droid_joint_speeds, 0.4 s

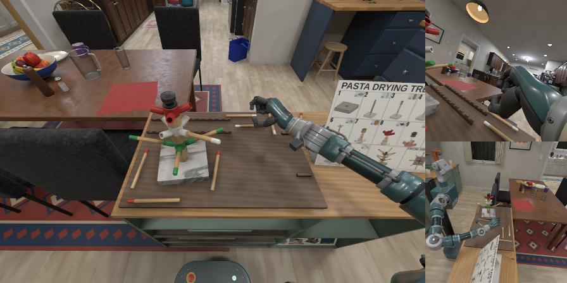R joints 44 66 -58 103 20 17 67, 584 -141 148, 45 72 -53, 56 24 80, 12, tips 18 28 107, 17 66 107, 6 44 74, -10 41 66, -21 39 59. Torso joints 617. Base. Head 0 50. Camera 129 -5 534, 64 0 -77, 0 -100 0

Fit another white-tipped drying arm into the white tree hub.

[0.89, -0.31, -0.72, -0.11, 0.64, -1.45, 0.04, 0.87, 0.000, 0.000, 0.000, 0.000, 0.000, 0.000, 0.000, 0.000, 0.000, 0.000, 0.000, 0.000, 0.000, 0.000, 0.000, -0.002, 0.000, 0.000, 0.000, 0.00, 0.00]
